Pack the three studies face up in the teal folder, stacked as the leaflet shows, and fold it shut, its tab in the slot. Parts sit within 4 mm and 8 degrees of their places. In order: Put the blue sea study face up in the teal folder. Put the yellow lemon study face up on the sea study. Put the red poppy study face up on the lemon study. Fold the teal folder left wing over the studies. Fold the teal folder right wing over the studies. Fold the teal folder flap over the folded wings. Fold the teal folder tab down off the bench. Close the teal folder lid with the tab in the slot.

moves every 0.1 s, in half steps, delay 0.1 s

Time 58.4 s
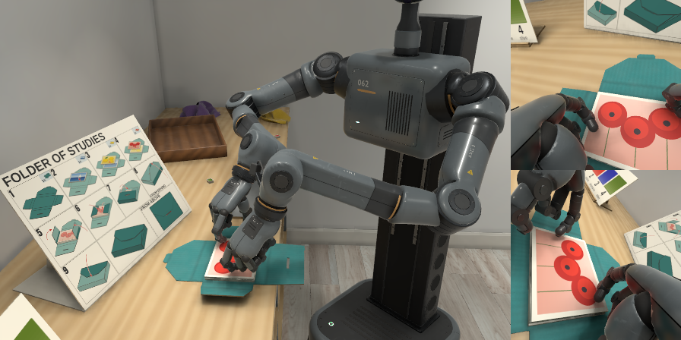C524 R482640475500600500426499432034t517511612i527580613m506544575r488533568e488592582 L495636442515590541577464553035t517489613i527418614m506456575r488467567e594607441

L505510511510500499500
hold
hold
hold
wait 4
L496482492487500501500e500488488
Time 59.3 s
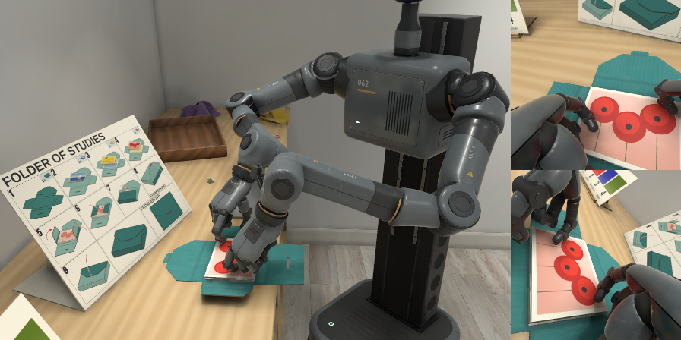C524 R482640475500600499426499432034t517511612i527580613m506544575r488533568e488592582 L495637444515588545577461551035t517489613i527418614m506456575r488467567e595608442

L495466482474500502500
L493472457471500505500
L487486432471500505500
L487496417473500504500
L486502419474500502500
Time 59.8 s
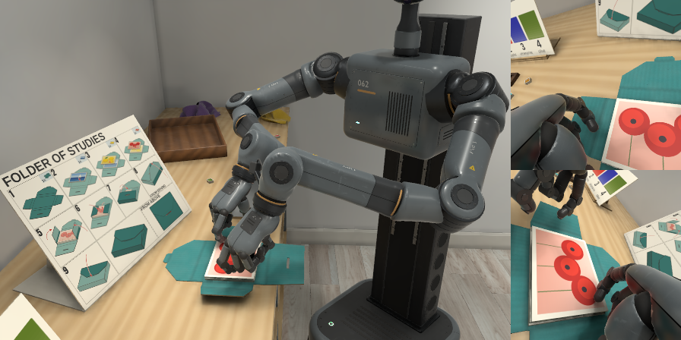C524 R482640475500600500426499432034t517511612i527580613m506544575r488533568e488592582 L492632429511597521578478559035t517489613i527418614m506456575r488467567e594603437

L489514426476500503500
L489522440481500504500
L495540468
L497548491
L499534502
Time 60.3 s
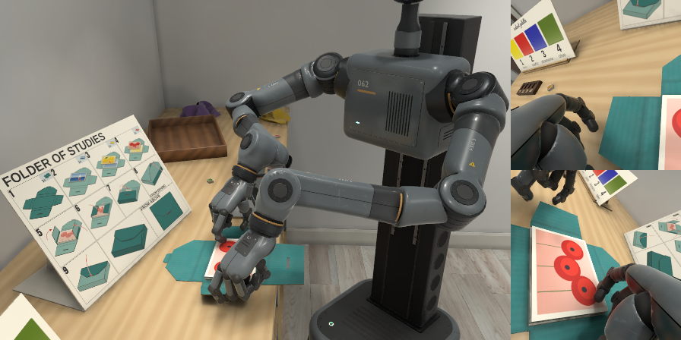C524 R482640475500600499426499432034t517511612i527580613m506544575r488533568e488592582 L490641416510599508578487562035t517489613i527418614m506456575r488467567e594602437

hold
L500502500
hold
hold
hold
L501504513
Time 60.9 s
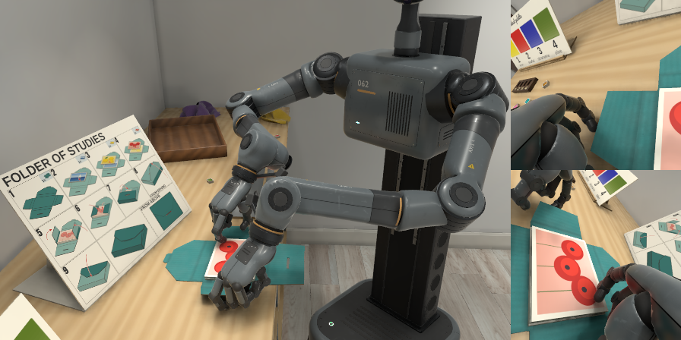C524 R482640475500600500426499432034t517511612i527580613m506544575r488533568e488592582 L490641416510599508578488562035t517489613i527418614m506456575r488467567e594603437

L502504523
L501488524
L502468523
L503458528
L504458538
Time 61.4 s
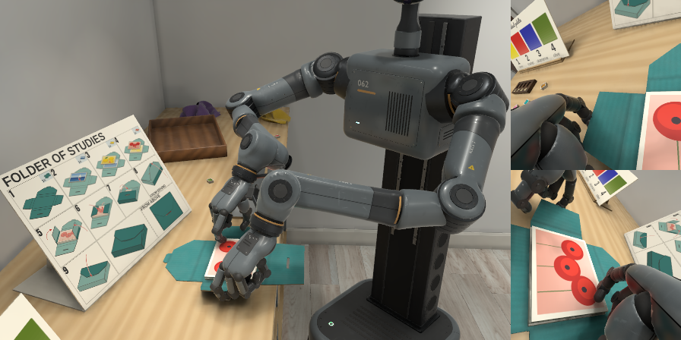C524 R482640475500600499426499432034t517511612i527580613m506544575r488533568e488592582 L491637422509599508578488562035t517489613i527418614m506456575r488467567e595604437

L504468545e499494497
L504478548
L505490544504502501500
L504502541512500503500
L504512534522500500500
